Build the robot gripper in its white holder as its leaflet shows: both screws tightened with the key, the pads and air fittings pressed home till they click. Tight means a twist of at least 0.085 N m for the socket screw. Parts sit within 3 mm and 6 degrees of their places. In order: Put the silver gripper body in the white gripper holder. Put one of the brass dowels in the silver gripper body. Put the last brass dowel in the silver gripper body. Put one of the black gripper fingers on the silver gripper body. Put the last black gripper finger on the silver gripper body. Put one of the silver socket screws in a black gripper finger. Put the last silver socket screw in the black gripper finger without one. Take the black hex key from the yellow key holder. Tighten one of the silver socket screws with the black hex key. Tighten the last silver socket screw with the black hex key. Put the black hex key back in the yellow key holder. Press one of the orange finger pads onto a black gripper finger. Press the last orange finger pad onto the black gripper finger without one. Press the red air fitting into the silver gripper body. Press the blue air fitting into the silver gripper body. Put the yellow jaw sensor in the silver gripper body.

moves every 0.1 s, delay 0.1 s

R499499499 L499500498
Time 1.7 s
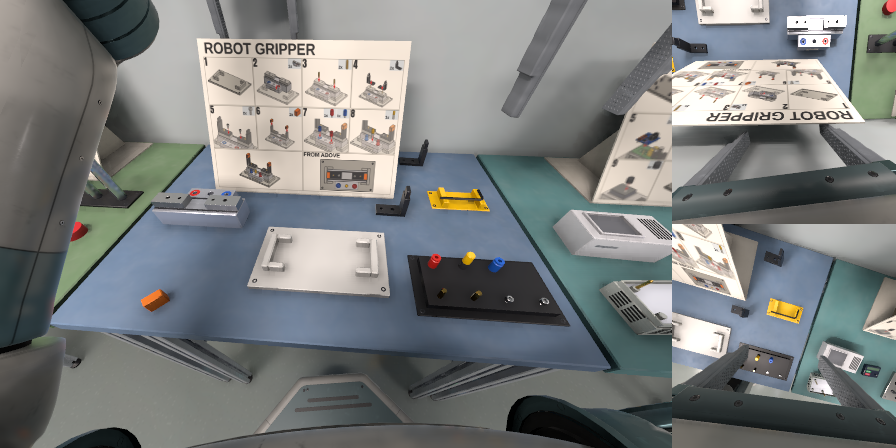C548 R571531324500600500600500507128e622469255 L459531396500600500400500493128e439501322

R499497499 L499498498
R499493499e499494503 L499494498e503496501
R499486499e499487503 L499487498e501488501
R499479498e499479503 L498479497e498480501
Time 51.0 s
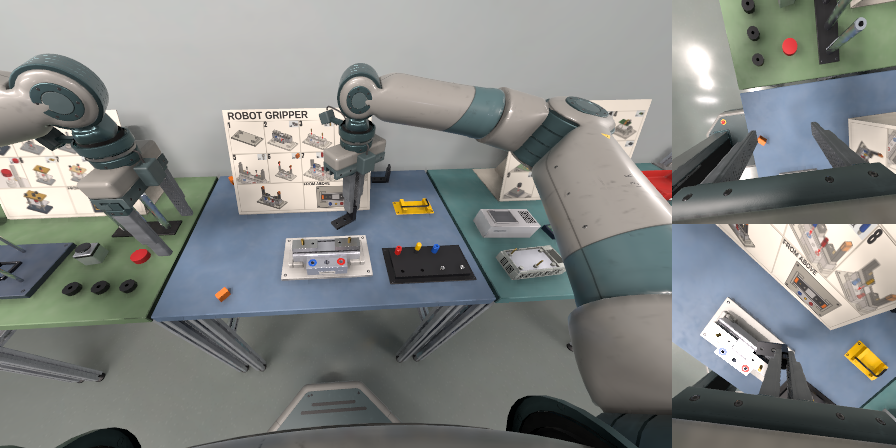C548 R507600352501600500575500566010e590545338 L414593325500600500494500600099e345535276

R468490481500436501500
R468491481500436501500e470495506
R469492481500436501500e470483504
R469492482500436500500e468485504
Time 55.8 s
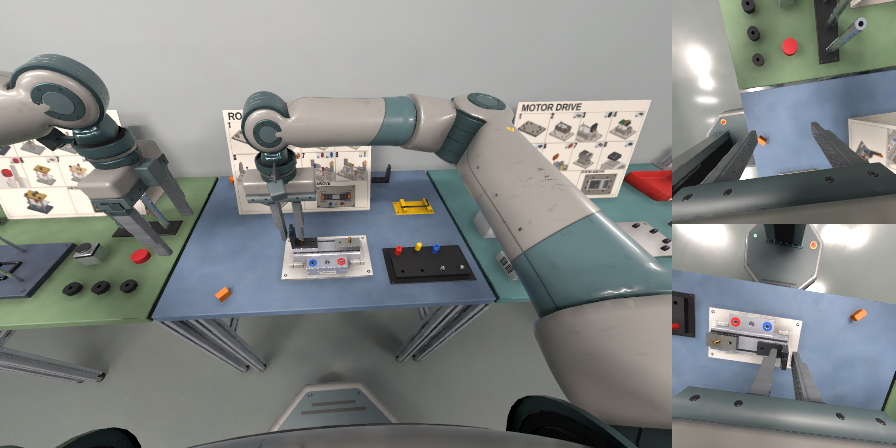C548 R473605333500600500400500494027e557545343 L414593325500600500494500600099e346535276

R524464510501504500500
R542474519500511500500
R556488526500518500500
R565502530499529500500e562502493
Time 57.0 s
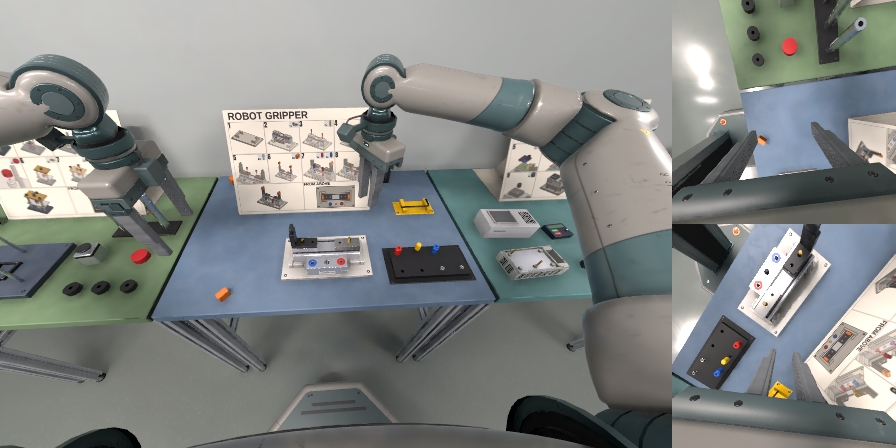C548 R521600360500600499455500589030e601542334 L414593325500600500494500600099e345535276

R534510563501561499500
R528510567500562499500
R524510569501562500500e477503511
R521509569501562500500
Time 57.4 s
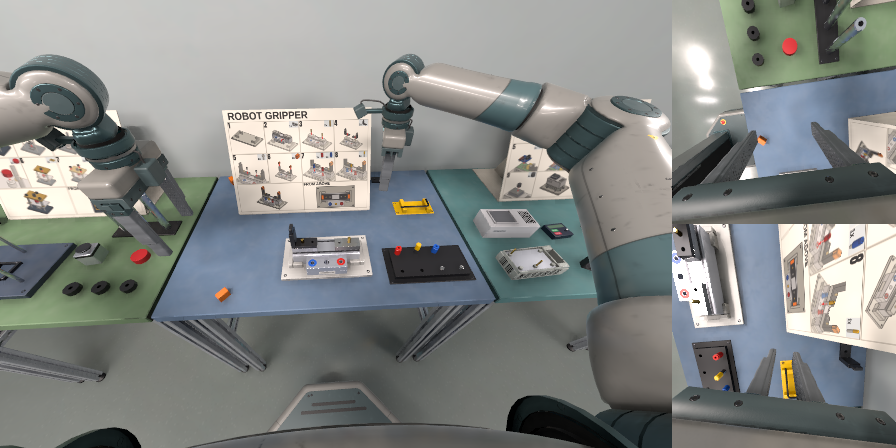C548 R534603381500600499525501597030e603544333 L414593325500600500494500600099e345535276

R520508567502561499500
R518508561502559499500
R517507555502555499500
R513506545501547499500
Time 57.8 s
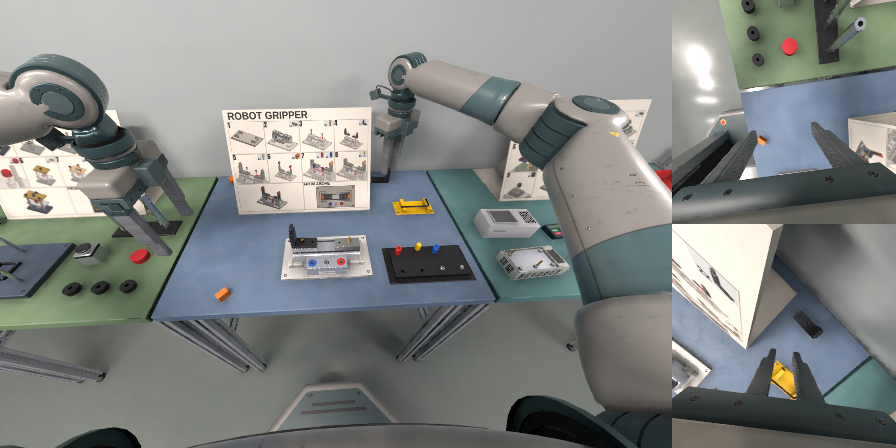C548 R541606404500600499583501556030e593545337 L414593325500600500494500600099e345535276

R510504536501538499500
R507503524501527499500
R504501515502517500500
R502500507502509500500
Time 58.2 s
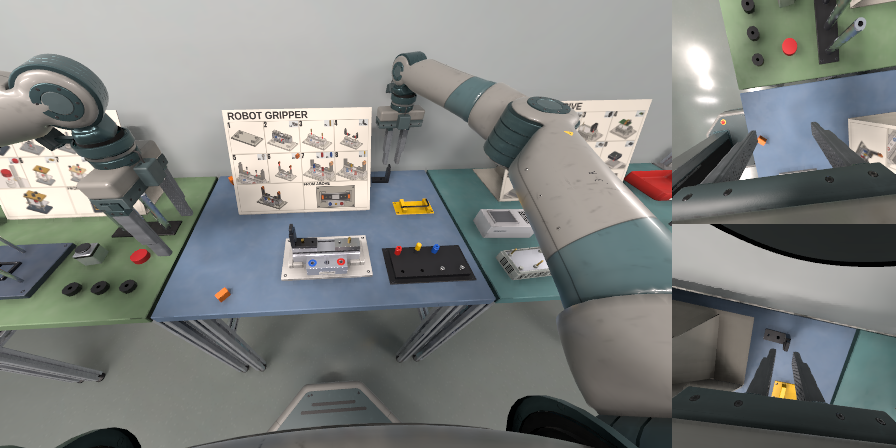C548 R545608418500600498600500509030e580546341 L414593325500600500494500600099e345535276

hold
hold
hold
hold
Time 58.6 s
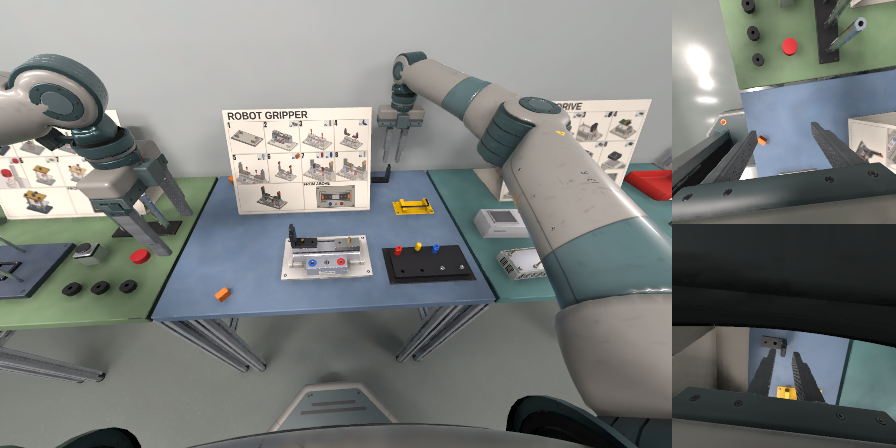C548 R545609420500600500600500501030e578546341 L414593325500600500494500600099e345535276

hold
R500499499
hold
hold
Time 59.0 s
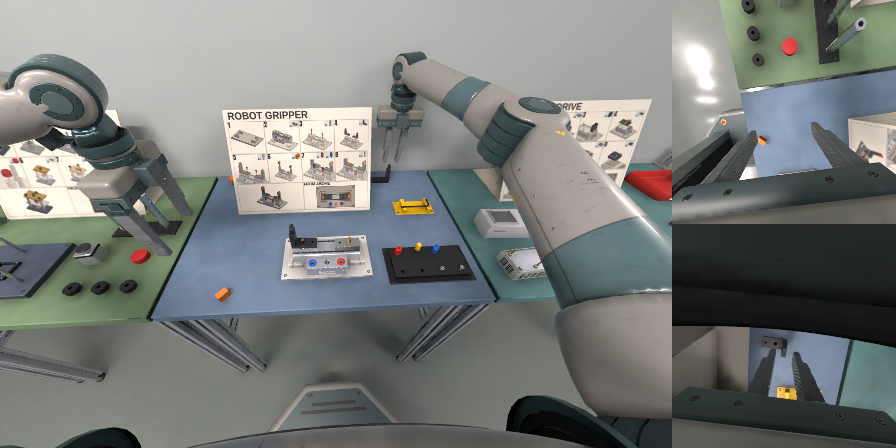C548 R545609421500600500600500501030e578546341 L414593325500600500494500600099e345535276

R500499498
hold
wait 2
R501507498
R501514498e496506502
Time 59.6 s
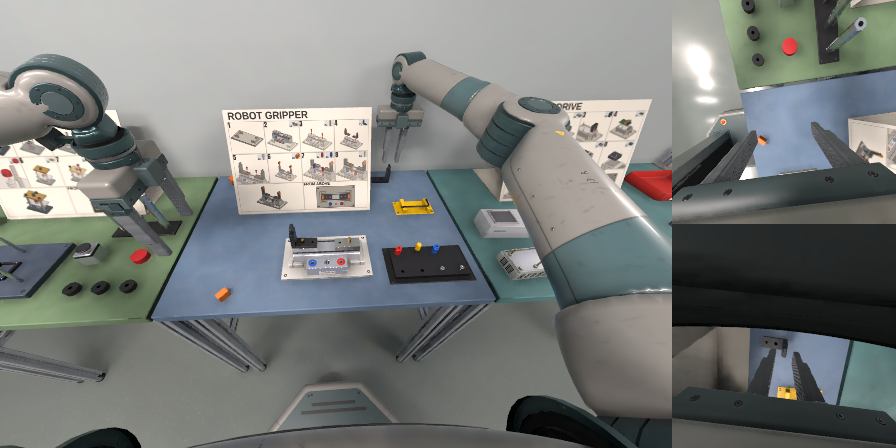C548 R545609420500600500600500502030e578546341 L414593325500600500494500600099e345535276

R502521498
R502523499500501500500
R502522499
R501520499
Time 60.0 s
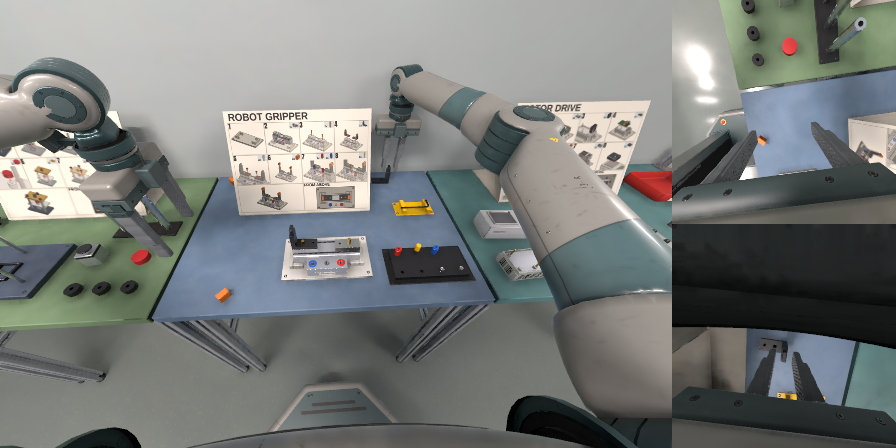C548 R545617420500600500600500501030e578550341 L414594325500600500494500600099e345535276

R501514498
R501509498
R501505498
hold
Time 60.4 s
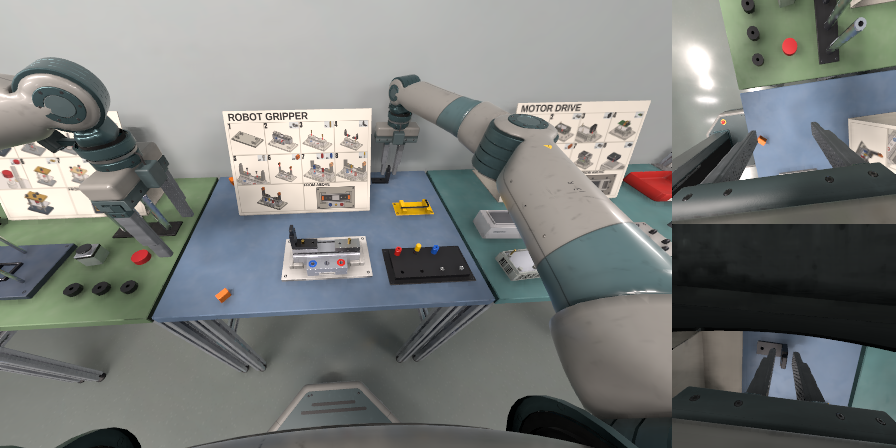C548 R545622420500600500600500501030e578553341 L414594325500600500494500600099e345535276

hold
hold
R500499498500500500470
hold
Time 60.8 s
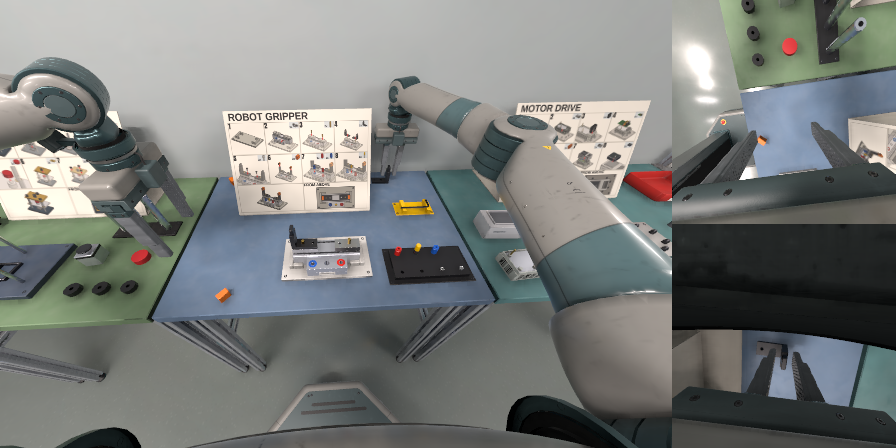C548 R545622420500600500600500501027e578553341 L414594325500600500494500600099e345535276

hold
R501499499
hold
hold
hold
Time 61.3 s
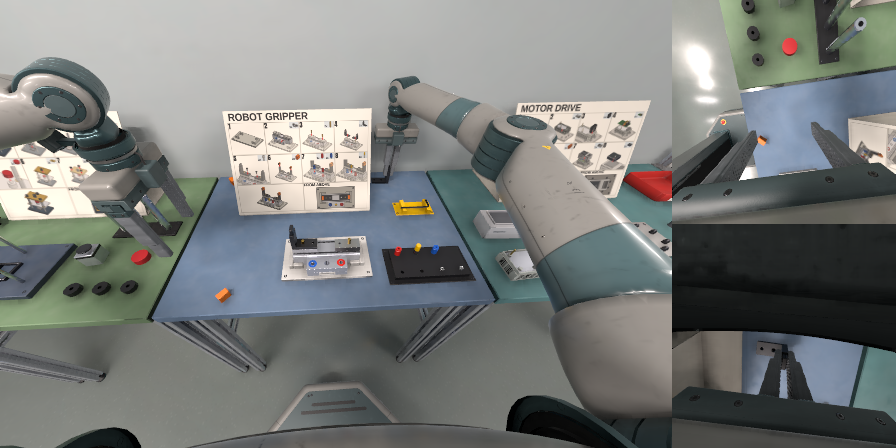C548 R545622421500600500600500501010e578553341 L414594325500600500494500600099e345535276

R501489496
R501479492
R501472478
R502473463e541485489
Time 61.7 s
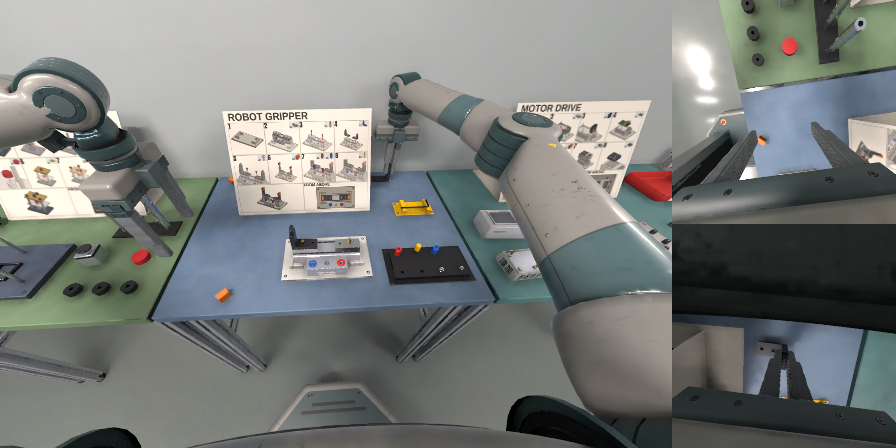C548 R545618419500600500600500501010e579552341 L414594325500600500494500600099e345535275

R503476447e553485484
R503480436499499501500
R503483428
R503485425498498501500
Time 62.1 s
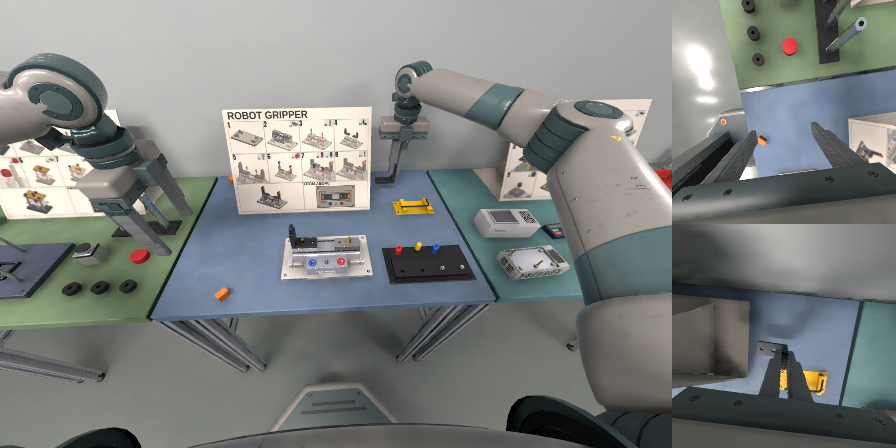C548 R546610402501600501600499501010e597546336 L414593325500600500494500600099e345535276

R501485424
R499485424e538494478
R492484425498499500500e528489482
R484483427499498500500
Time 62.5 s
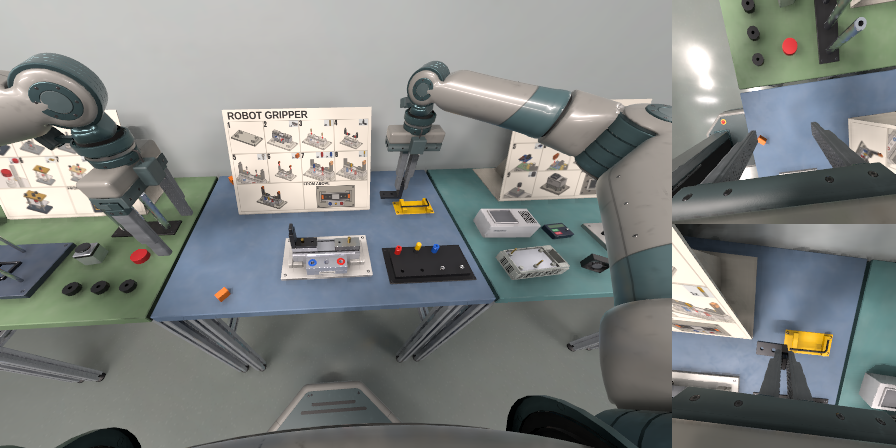C548 R546605378500600501600500503010e613544328 L414593325500600500494500600099e345535276

R472482432
R462482438
R453481445498499500500
R447482450498498500500
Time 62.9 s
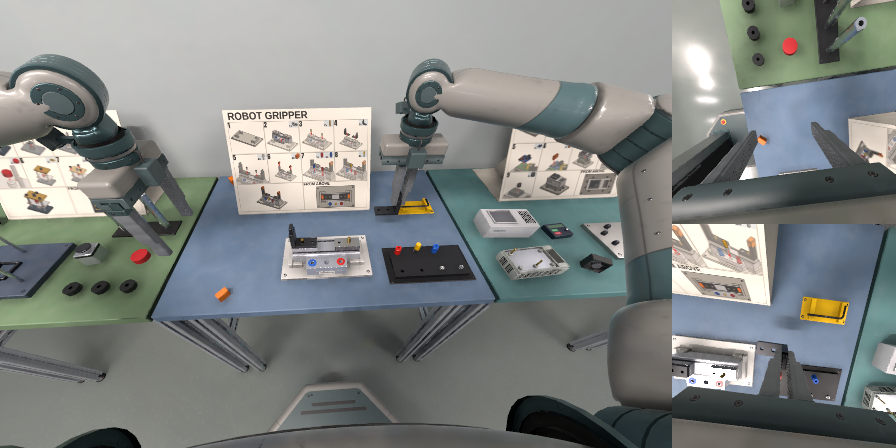C548 R537600356500600501600500504010e617540325 L414593325500600500494500600099e345535276

R446484455
R449488460
R457495467e463491516
R467504474500499501500e471496512
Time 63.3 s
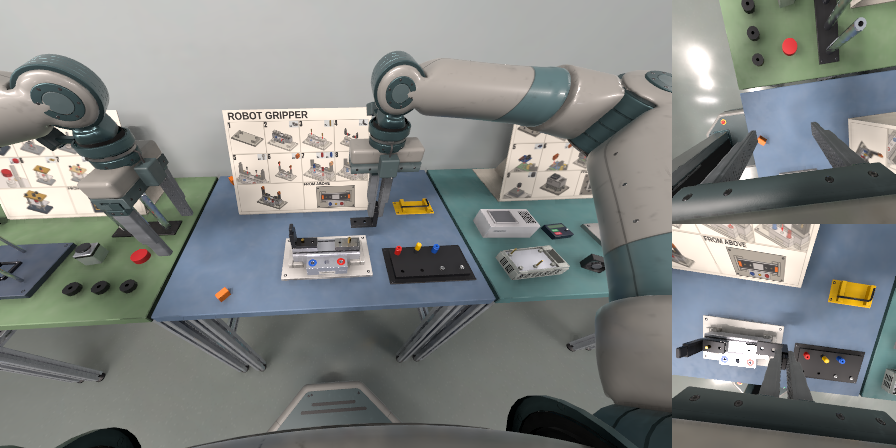C548 R519595341501600500600499506010e605535331 L414593325500600500494500600099e345535276

R479510483
R490512491
R497509496
hold
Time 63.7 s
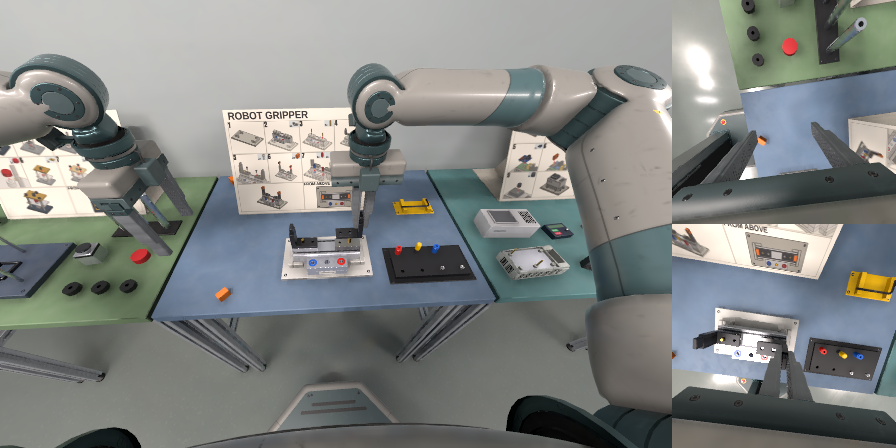C548 R512598335500600500600500506010e597534335 L414593325500600500494500600099e346535276

hold
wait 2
R501501499
R501503499
R501504499
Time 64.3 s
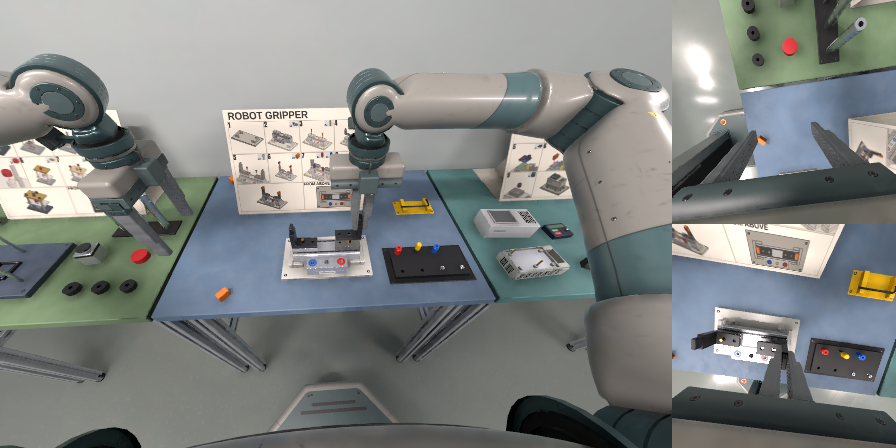C548 R512599335500600500600500507010e597535335 L414593325500600500494500600099e345535276

R501504499
R501503499
R501503498
R501503498
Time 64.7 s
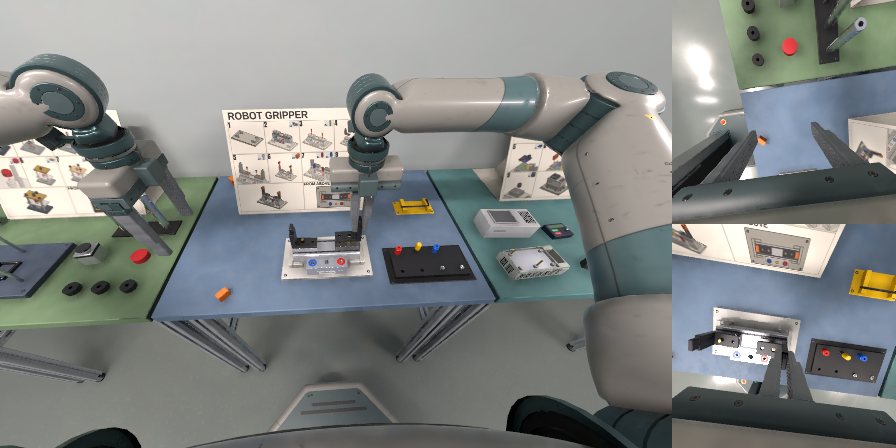C548 R512601335500600500600500507010e597536335 L414593325500600500494500600099e345535276

hold
R501501499
hold
hold
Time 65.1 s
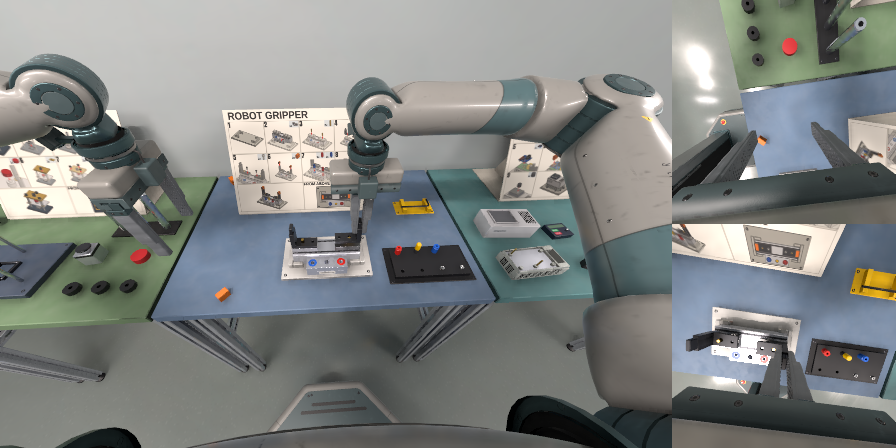C548 R512602335500600500600500507010e597537335 L414593325500600500494500600099e345535276

hold
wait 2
R501502499
R501504499
R501506499
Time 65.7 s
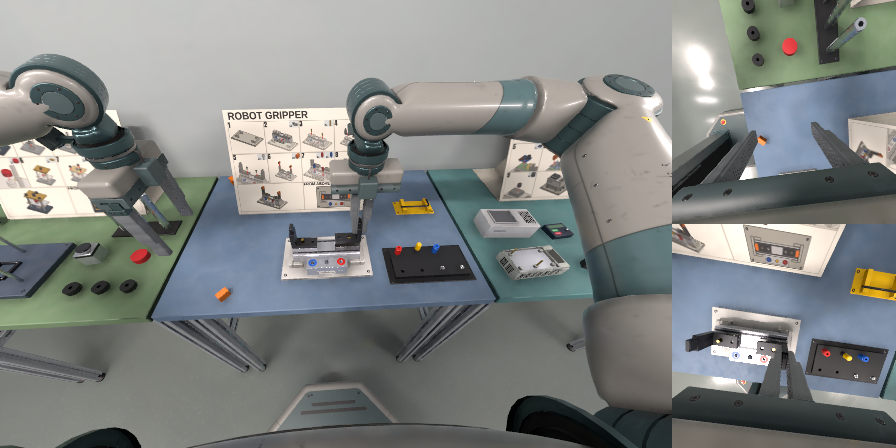C548 R512602335500600500600500507010e597537335 L414593325500600500494500600099e345535276

R501506499
R501507499
R501506499
R501504499
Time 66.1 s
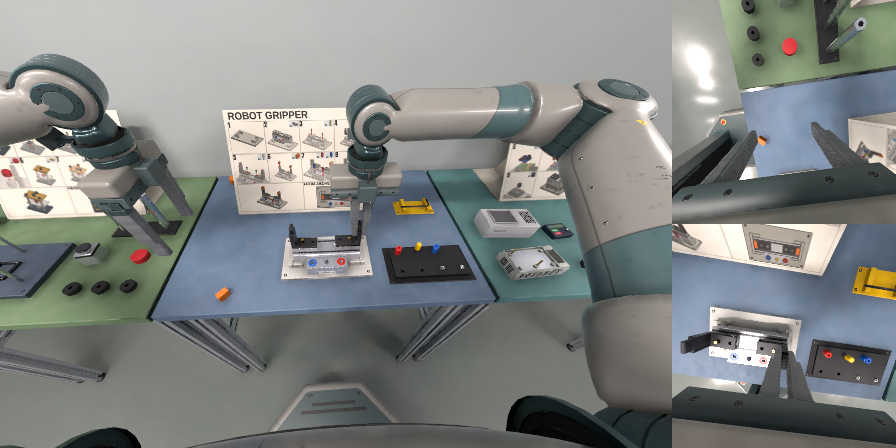C548 R512604335500600500600500507010e597539335 L414593325500600500494500600099e345535276

hold
hold
R501501499500500500517
hold
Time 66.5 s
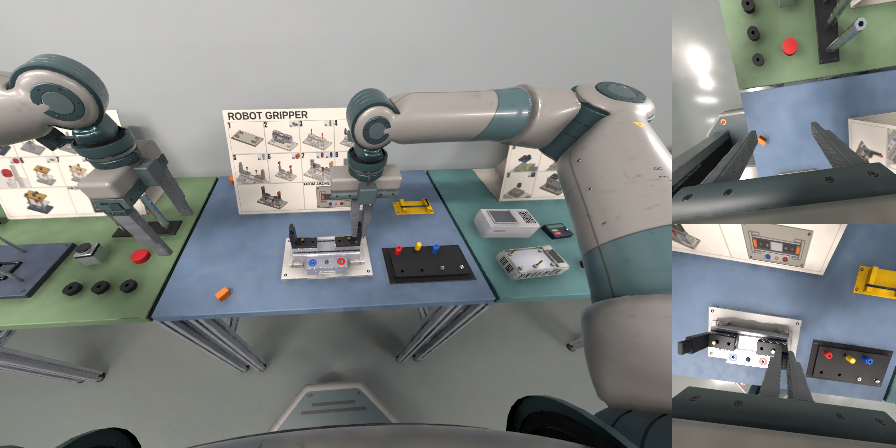C548 R512605335500600500600500507010e597539336 L414593325500600500494500600099e345535276

hold
hold
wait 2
R501489499
R502478499
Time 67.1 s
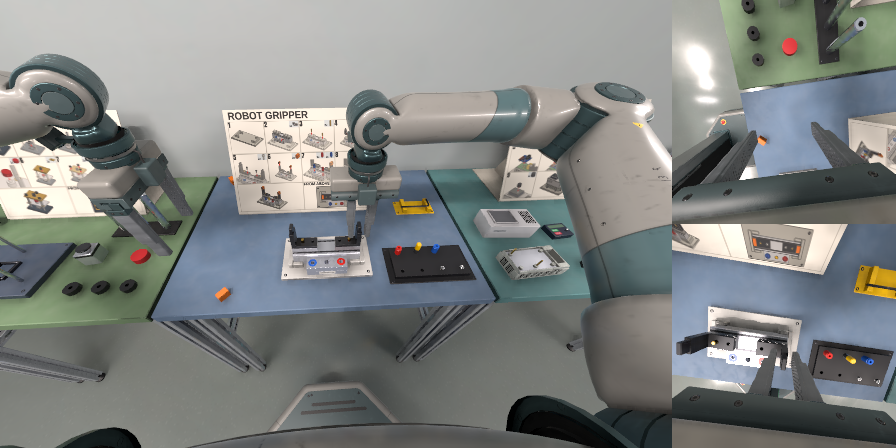C548 R512606335500600500600500507027e597540336 L414593325500600500494500600099e345535276

R506464498500498500500
R514458496500495500500
R530471492500485500500
R547492488499474500500
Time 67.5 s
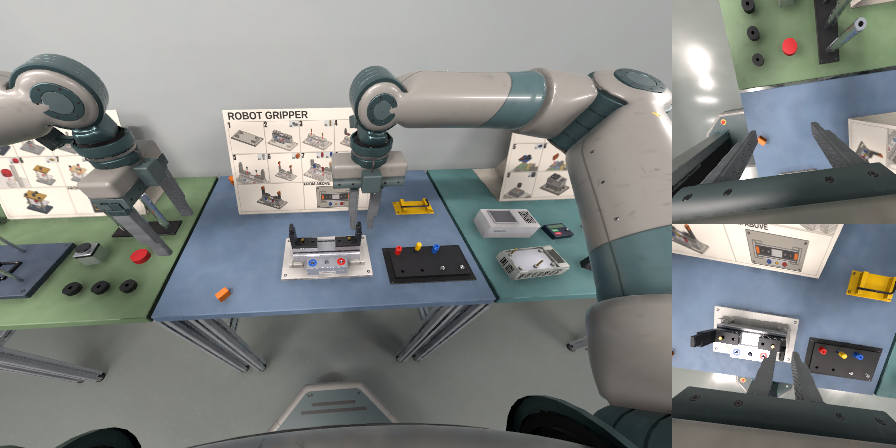C548 R514596335500600500600500509027e598534334 L414593325500600500494500600099e345535276

R557514485499460500500
R560525485499449500500e555529473
R558530485500442500500e555530469
R557531486500439500500
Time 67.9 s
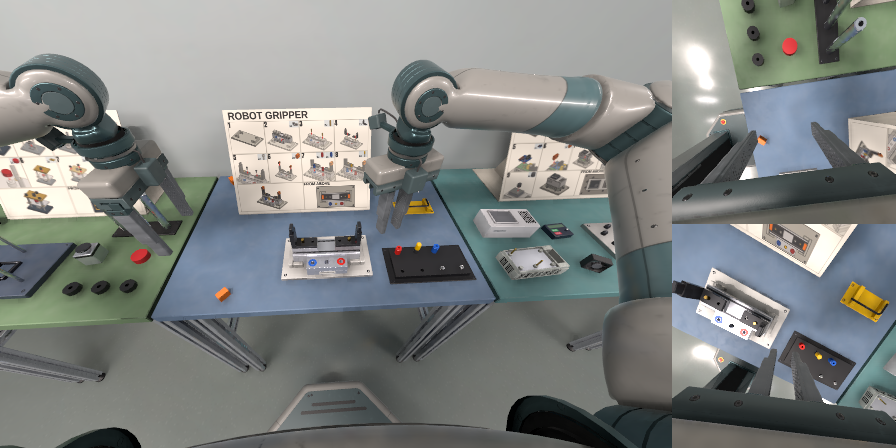C548 R530597331500600499588501547027e614539327 L414593325500600500494500600099e345535276

R554531486500439500500
R552529487500439499500
R548526488500439499500
R543523489501438499500
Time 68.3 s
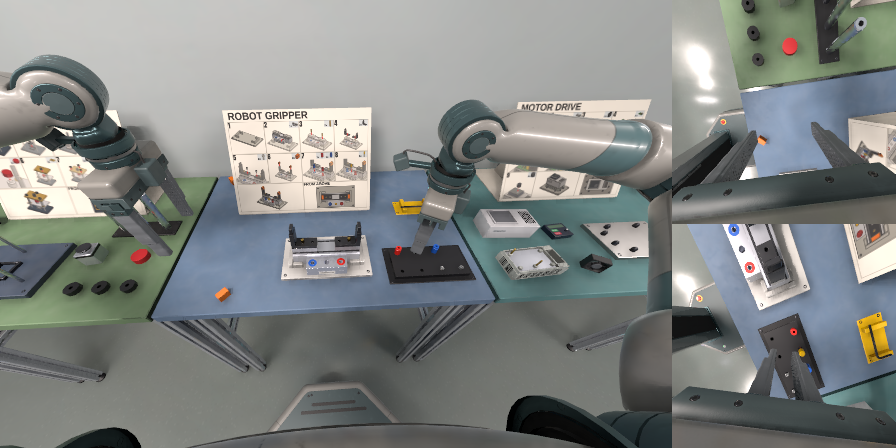C548 R548608327499600499536501593027e632549314 L414593325500600500494500600099e345535276

R536519490500441500500e530512466
R529516492500446500500e522507472
R521511494500458500500
R514508495500471500500
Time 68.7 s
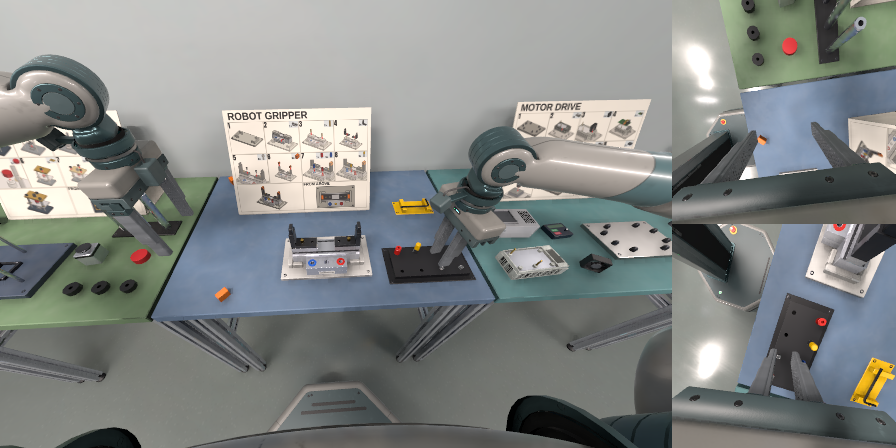C548 R562615324500600500469500595027e643554302 L414593325500600500494500600099e345535276

R508504497500484500500
hold
hold
hold
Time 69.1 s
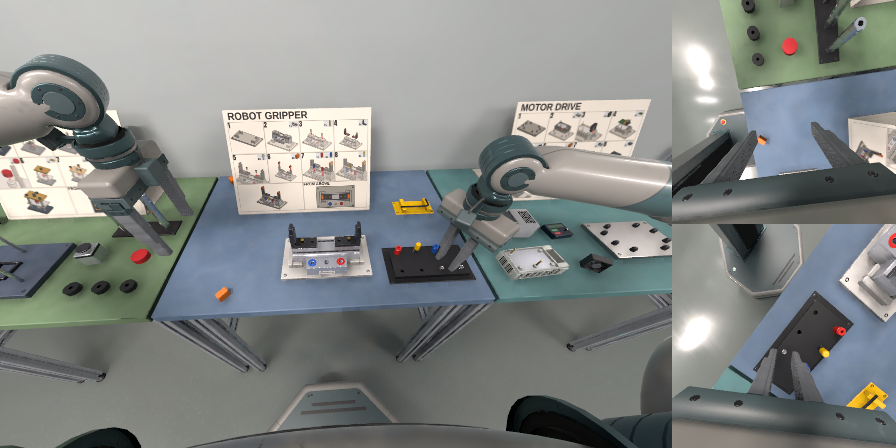C548 R565617323500600499445500583027e646555298 L414593325500600500494500600099e345535276

hold
R499506499501500500500
R499513499
R500518499
R500518500
